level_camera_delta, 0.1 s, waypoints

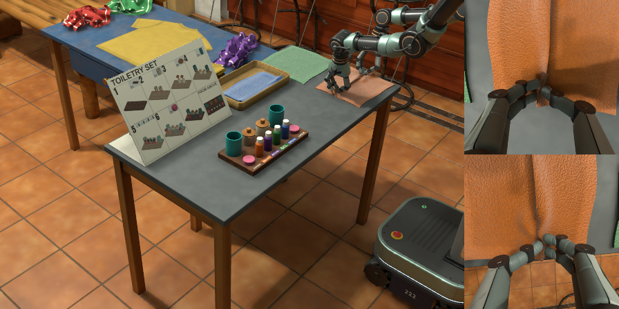R 553 1098 2038, -23 97 -10, -74 -10 67, 0, tips 0 -7 141, 12 10 145, -12 10 145. L 419 1097 1893, 9 97 23, 73 10 -67, 2, tips 0 8 142, 12 -11 145, -12 -12 145. Base. Camera 1117, 0 60 80, 100 -1 0

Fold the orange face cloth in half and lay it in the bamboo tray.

R500487499499501499500t500512494i500489495m500488495 L501487500499499501498t500487494i500513495m500513495 B500500500
